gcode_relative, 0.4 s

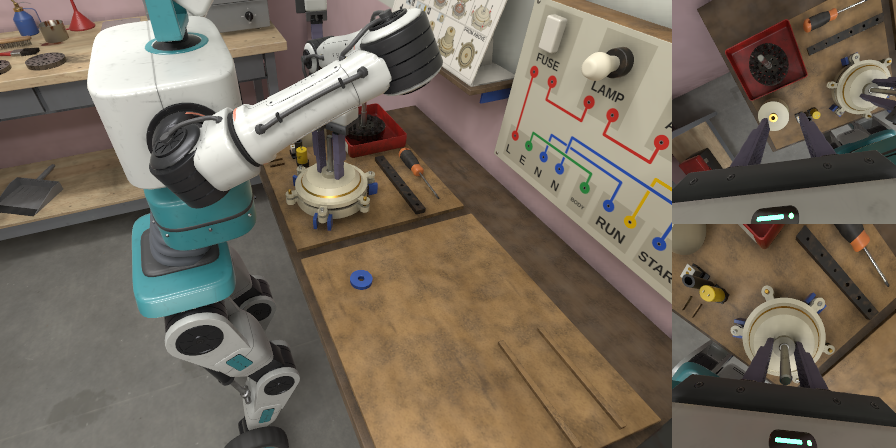R 324 -7 99, 2 -1 -100, 53 -84 1, 39. L 389 242 244, 1 0 -100, -28 -96 0, 56. Base. Camera 68 -761 649, 25 70 -67, 94 -35 -2

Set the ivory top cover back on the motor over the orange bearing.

T1 G91 G1 X0.2 Y0.6 Z-1.7 A0.0 B0.0 C0.0 S28.9
